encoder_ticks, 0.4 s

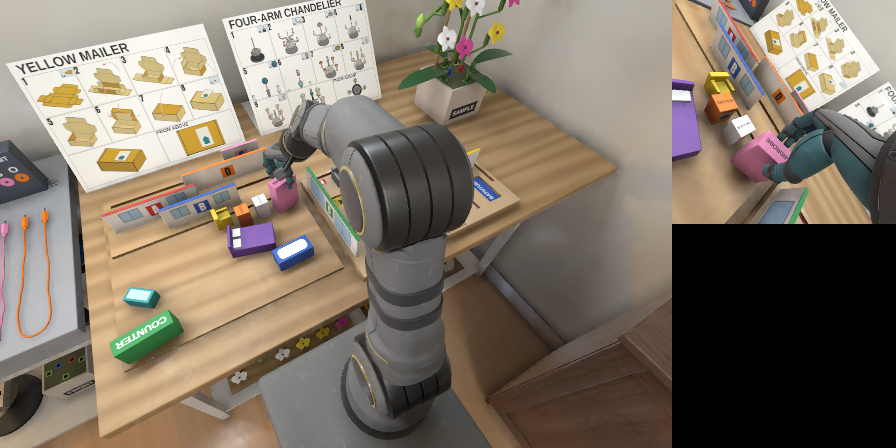R joints 5 10 -5 112 37 29 -55, 511 -13 97, 0 0 -100, 95 31 0, 36, tips 13 15 105, 18 63 106, 3 64 105. Torso joints 449. Base. Camera 5 124 613, 53 -28 -80, -48 -88 0
2100,2161,1991,3326,2466,2380,1418,36,13,15,105,18,63,106,3,64,105,449,0,0,2048

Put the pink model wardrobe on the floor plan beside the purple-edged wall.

2110,2178,2002,3340,2500,2353,1379,19,13,23,105,18,52,106,3,55,105,449,0,0,2048
